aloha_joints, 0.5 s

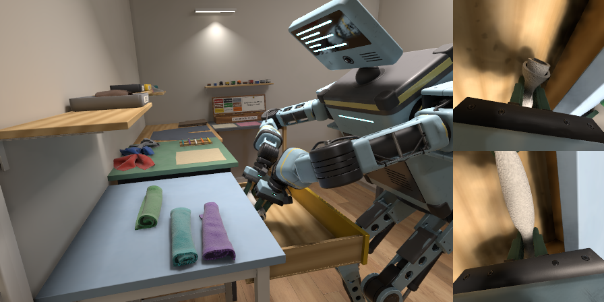R joints 102 57 -99 124 -145 62 -10, 493 -228 690, 49 9 -86, 87 1 50, 18. L joints 112 4 -110 98 42 -67 18, 491 -87 689, 48 -21 -85, 87 0 49, 17. Torso joints 310. Base. Camera 749 766 1162, -17 -95 -25, -98 19 -5
[1.959, 0.070, -1.914, 1.716, 0.730, -1.165, 0.308, 0.16, 1.780, 0.995, -1.731, 2.157, -2.532, 1.082, -0.167, 0.16, 0.310, 0.000, 0.000, 0.000]

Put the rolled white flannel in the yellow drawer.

[1.934, 0.061, -1.929, 1.698, 0.694, -1.158, 0.321, 0.14, 1.749, 0.994, -1.740, 2.145, -2.581, 1.063, -0.148, 0.14, 0.310, 0.000, 0.000, 0.000]
